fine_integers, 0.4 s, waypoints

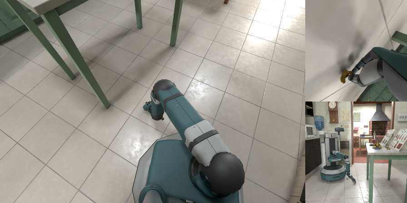R 524 313 27, 90 -6 -43, -15 88 -44, 0, tips 16 37 124, 16 58 125, 7 45 62. Base. Head 12 62. Camera 3 187 1041, 46 10 -88, 21 -98 0
52377,31278,2740,-4499,19901,-3684,0,1581,3714,12395,1585,5783,12513,659,4490,6232,0,0,0,2106,10812

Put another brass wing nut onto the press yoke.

52289,31272,2545,-4735,19716,-3750,0,1581,4814,12095,1792,4761,12186,656,4489,6217,-1,0,-1,2117,10812
